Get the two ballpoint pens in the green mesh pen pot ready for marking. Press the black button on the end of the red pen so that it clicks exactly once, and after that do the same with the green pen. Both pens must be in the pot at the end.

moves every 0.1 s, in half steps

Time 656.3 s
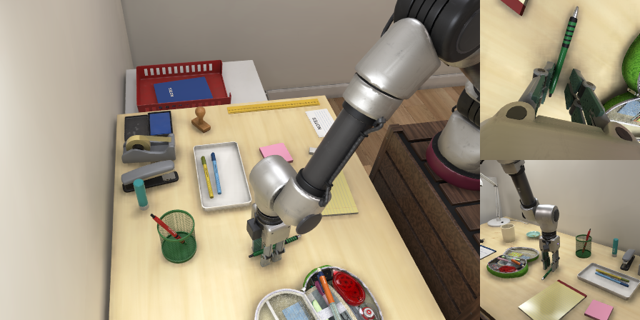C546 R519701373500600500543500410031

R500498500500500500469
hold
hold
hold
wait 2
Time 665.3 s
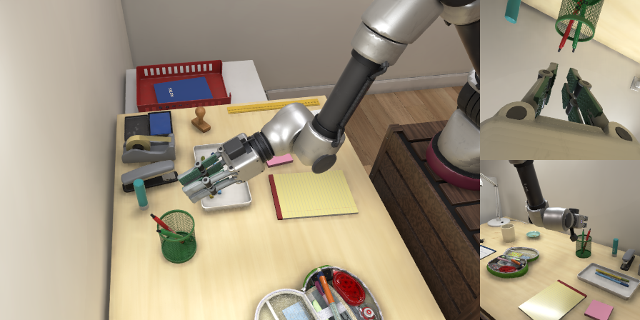C546 R479653383414534463540500408021

R538434516
R529448511
R517470506
R508484501
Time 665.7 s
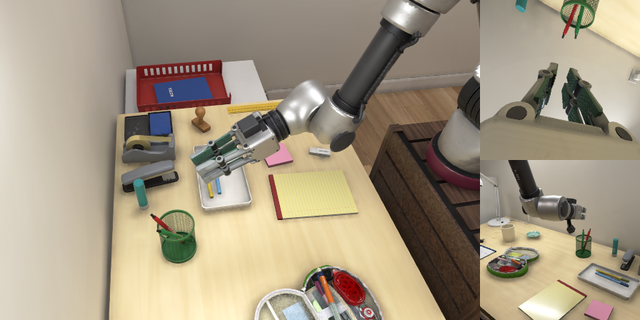C546 R485643385414535463540500408021

hold
hold
hold
hold
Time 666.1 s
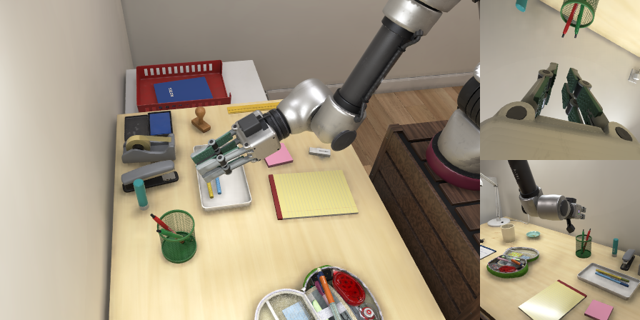C546 R486642385414535463540500408021

R502496500
hold
hold
hold
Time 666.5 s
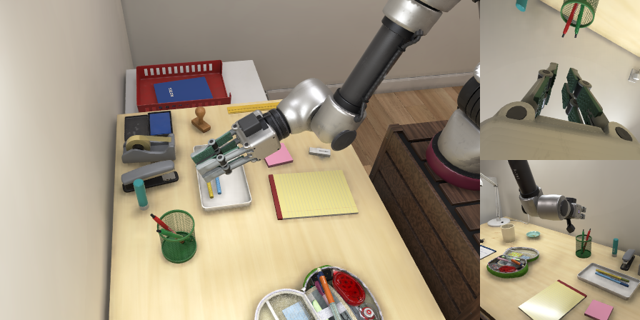C546 R486642385414534463540500408021

done
